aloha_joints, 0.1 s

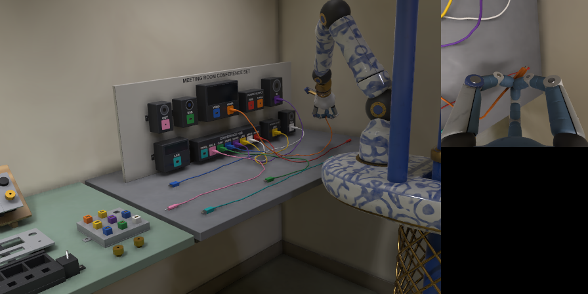R joints -6 28 -40 119 -35 9 132, 477 -321 144, 27 -56 -78, -61 -73 31, 1, tips 0 -9 133, 5 3 129, -8 7 134. Torso joints 513. Base. Camera -556 1262 526, 71 -65 -26, -69 -73 -5
[-0.106, 0.484, -0.698, 2.075, -0.611, 0.166, 2.299, 0.01, 0.000, -0.009, 0.133, 0.005, 0.003, 0.129, -0.008, 0.007, 0.134, 0.513, 0.000, 0.000, 0.000]

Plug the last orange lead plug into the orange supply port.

[-0.060, 0.425, -0.595, 2.071, -0.643, 0.139, 2.187, 0.00, 0.000, 0.002, 0.125, -0.004, -0.002, 0.123, 0.005, -0.003, 0.122, 0.513, 0.000, 0.000, 0.001]
